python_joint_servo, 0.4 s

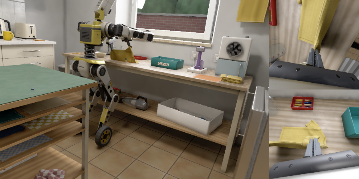R joints 81 38 -77 135 51 -102 74, 413 -102 969, 63 1 -78, 21 -97 15, 3. L joints 83 44 -84 123 69 -90 -10, 413 133 905, 30 0 -95, -95 -1 -30, 2. Torso joints 359. Base. Camera -1413 -1326 1121, 82 50 -28, 54 -84 8
right.servo_j([1.422, 0.655, -1.343, 2.356, 0.892, -1.773, 1.291])
right.gripper.move(0.003)
left.servo_j([1.452, 0.760, -1.472, 2.154, 1.206, -1.573, -0.182])
left.gripper.move(0.002)
torso.move(0.359)
base.move(0.000, 0.000, 0.000)

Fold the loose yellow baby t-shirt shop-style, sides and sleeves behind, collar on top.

right.servo_j([1.384, 0.659, -1.402, 2.428, 0.897, -1.784, 1.381])
right.gripper.move(0.001)
left.servo_j([1.391, 0.765, -1.504, 2.196, 1.217, -1.570, -0.136])
left.gripper.move(0.000)
torso.move(0.356)
